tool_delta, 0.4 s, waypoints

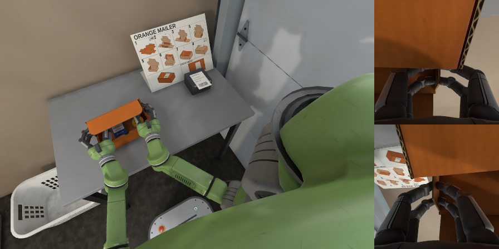R -200 612 444, -39 2 92, -92 -7 -39, 0, tips 19 -9 146, 18 4 146, -18 7 146, -18 -5 145. L -395 619 348, -55 -9 83, -84 7 -54, 0, tips 18 9 129, 18 -6 129, -18 -7 131, -18 7 130. Base. Camera 1551, 0 86 51, 100 0 0

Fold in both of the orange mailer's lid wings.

R516495494497485501500t500527483i500466476m500461473r500531479 L509502499501496500500t500488492i500522482m500523481r500477481 B500500500
